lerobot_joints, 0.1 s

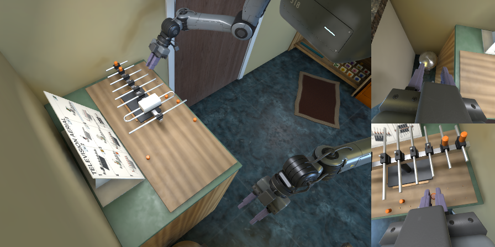R joints -5 8 49 81 -60 -41 -2, 406 -489 119, 60 13 -79, 22 -98 0, 15. L joints -34 18 -1 123 4 -51 23, 371 317 207, 63 11 -77, 17 -99 0, 44. Torso joints 653. Base. Camera 642 371 967, -25 -48 -84, -91 42 4
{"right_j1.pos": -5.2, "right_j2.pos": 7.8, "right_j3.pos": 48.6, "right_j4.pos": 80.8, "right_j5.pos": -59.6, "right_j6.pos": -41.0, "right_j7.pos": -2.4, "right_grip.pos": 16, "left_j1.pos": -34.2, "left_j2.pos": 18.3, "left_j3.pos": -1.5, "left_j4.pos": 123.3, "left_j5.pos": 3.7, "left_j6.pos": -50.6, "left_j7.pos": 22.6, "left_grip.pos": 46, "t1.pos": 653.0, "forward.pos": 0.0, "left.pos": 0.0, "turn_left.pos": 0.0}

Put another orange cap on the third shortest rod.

{"right_j1.pos": -2.6, "right_j2.pos": 8.6, "right_j3.pos": 47.6, "right_j4.pos": 83.3, "right_j5.pos": -62.6, "right_j6.pos": -44.3, "right_j7.pos": 2.9, "right_grip.pos": 0, "left_j1.pos": -34.2, "left_j2.pos": 18.3, "left_j3.pos": -1.5, "left_j4.pos": 123.3, "left_j5.pos": 3.8, "left_j6.pos": -50.7, "left_j7.pos": 22.6, "left_grip.pos": 46, "t1.pos": 653.0, "forward.pos": 0.1, "left.pos": -0.1, "turn_left.pos": 0.0}
